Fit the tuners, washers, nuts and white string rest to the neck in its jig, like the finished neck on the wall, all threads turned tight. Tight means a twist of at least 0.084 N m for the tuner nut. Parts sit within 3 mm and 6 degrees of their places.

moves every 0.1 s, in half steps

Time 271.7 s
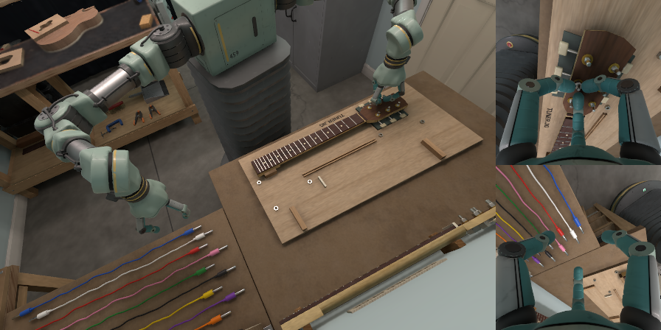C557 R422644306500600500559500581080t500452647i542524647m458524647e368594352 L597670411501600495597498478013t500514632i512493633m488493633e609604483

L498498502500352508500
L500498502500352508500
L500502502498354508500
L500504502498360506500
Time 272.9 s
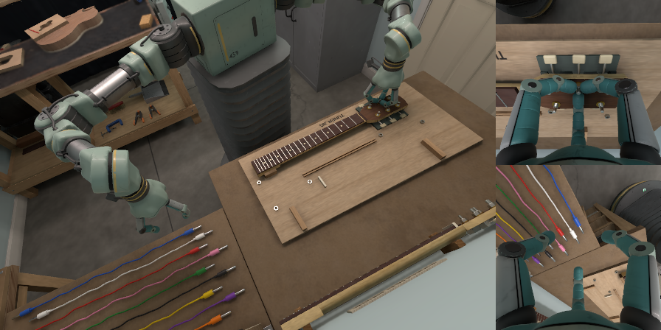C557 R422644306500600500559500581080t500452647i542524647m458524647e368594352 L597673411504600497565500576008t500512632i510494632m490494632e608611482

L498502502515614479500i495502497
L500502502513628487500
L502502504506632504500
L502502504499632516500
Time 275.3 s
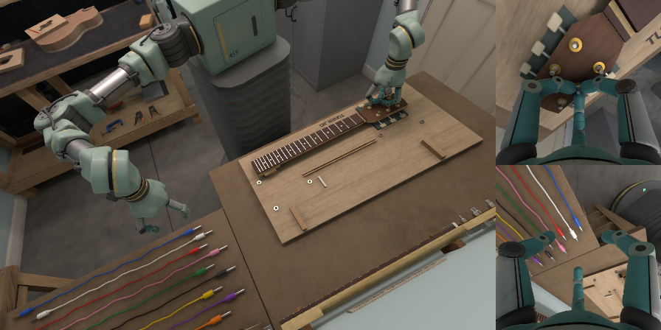C557 R422644306500600500559500581080t500452647i542524647m458524647e368593352 L597672410498600494400498496009t500512633i509492633m488495632e609595482

L498504502507560480500t500488491i485510487m517507488
Li485512486m519507487
Lt500487490i485514485m520508485
hold
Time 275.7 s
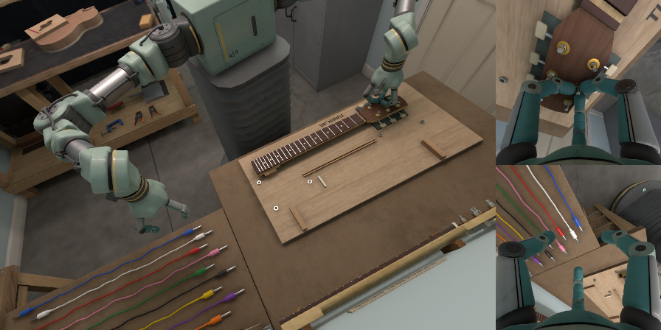C557 R422644306500600500559500581080t500452647i542524647m458524647e368593352 L597672410504600496401504515010t500512632i509491633m487495633e609593478

Li485515484m522508484
L500504504500508500500t500486489i484516483m522508483
L500504504504524494500
L500504504509544488500e499484476
L500504504511560487500
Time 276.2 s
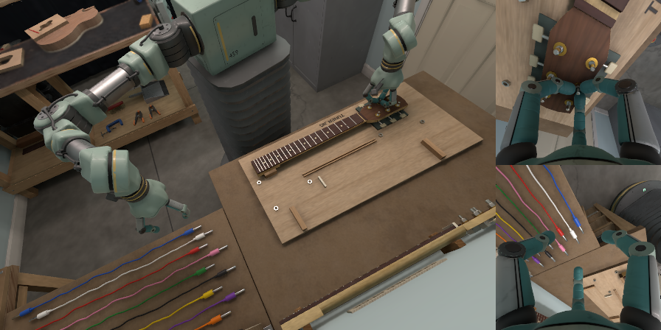C557 R422644306500600500559500581080t500452647i542524647m458524647e368593352 L597672410506600497403507525010t500512632i509491633m487496633e609592477

L500504504511562489500i485517483m523506482
L502504504506546494500
L502504504504526498500
Lt500487490m524504482
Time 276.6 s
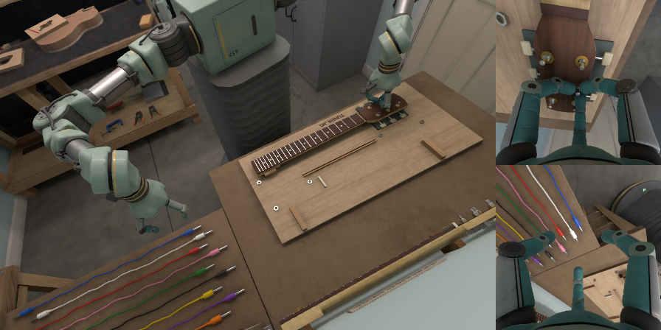C557 R422644306500600500559500581080t500452647i542524647m458524647e368593352 L597672410511599499414510551009t500511632i509492632m487496633e609590475

hold
hold
L502504502502522500500
L502504504504544500500
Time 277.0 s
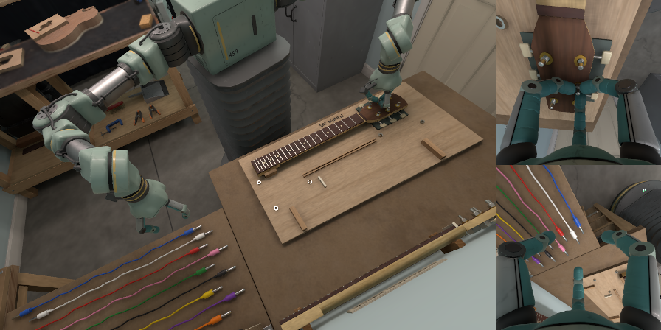C557 R422644306500600500559500581080t500452647i542524647m458524647e368593352 L597672411511599500418509556009t500511632i509492632m487496633e609589474

L502504504506562502500i485518483m525503482
L502504502504564504500
L500504502502546504500
hold
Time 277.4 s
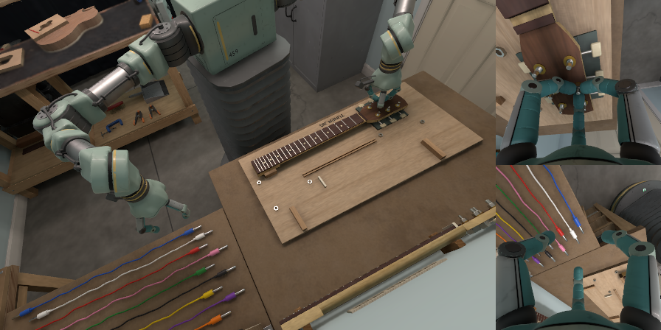C557 R422644306500600500559500581080t500452647i542524647m458524647e368593352 L597672411509600498439507579008t500511632i509493632m489495632e609588475

hold
hold
hold
L500500502t500493496i491508493m512504493
L500496502t500499500i499500500m501500500
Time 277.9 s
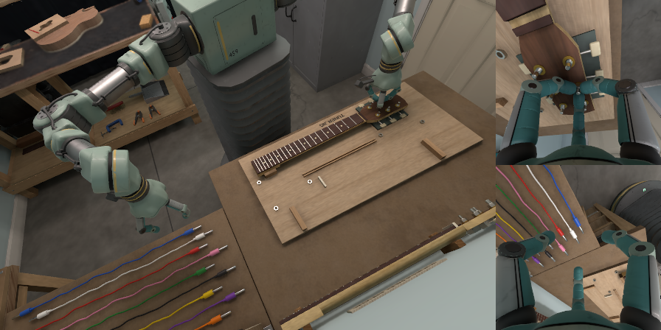C557 R422644306500600500559500581080t500452647i542524647m458524647e368593352 L597672411509600498440507580008t500512632i509493632m489495633e609588475

L500486502t500502500i501499500m499499500
L500476504502502502500t500501500i501500500
L502466504501502510500t500502500i502499500m498499500
L502464502503500516500t500504500i504498500m496498500
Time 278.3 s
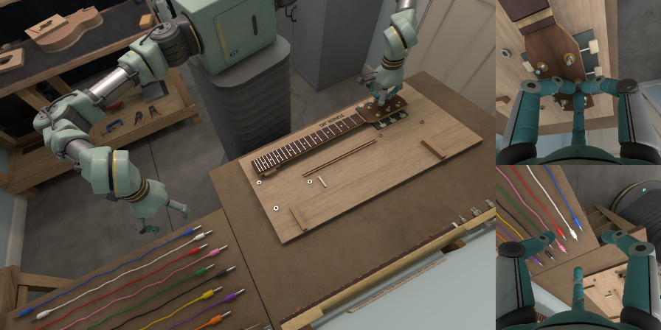C557 R422644306500600500559500581080t500452647i542524647m458524647e368593352 L597669411506600499441504580011t500513632i510492632m488494633e609586476

L506470500501486516500i504499500m497498500
L510476495501470510500t500503500i504499500m498498500
L516486491500444504500
L521492487500424500500i501500500
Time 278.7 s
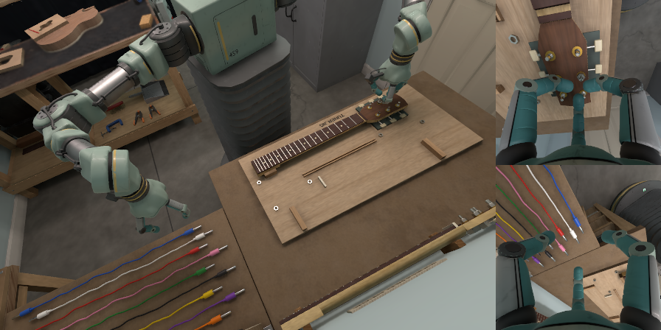C557 R422644306500600500559500581080t500452647i542524647m458524647e368593352 L599665409500600500425500566018t500517632i514491632m485492633e609586476

L525498485500412500500
L527498483500408500500
L527500483500406500500
L527498483500406498500
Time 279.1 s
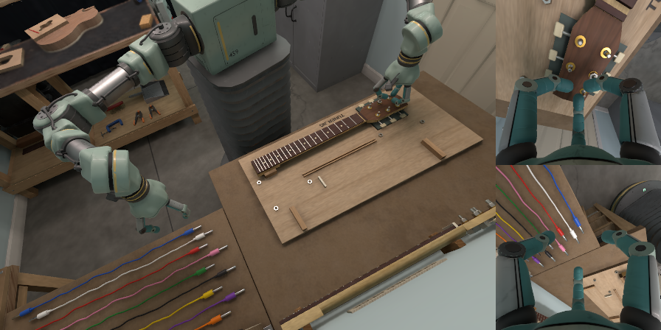C557 R422644306500600500559500581080t500452647i542524647m458524647e368593352 L603665406499600500402499518018t500517632i514491632m485492633e609588475

L527498483500406498500
L525498483500406500500e499508482
L525498483498406500500e499508482
L525500483498406500500e497504478
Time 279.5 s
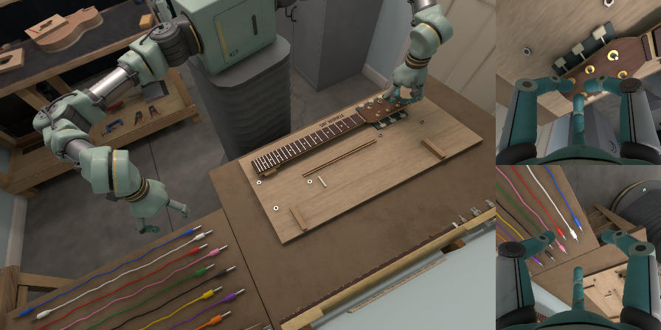C557 R422644306500600500559500581080t500452647i542524647m458524647e368593352 L608665403500600500407500463018t500517632i514491632m485492633e609589472

Re506502494 L527498483500406498500e497508478
L527498483500406500500
L527496483500406500500
L527500485500406500500
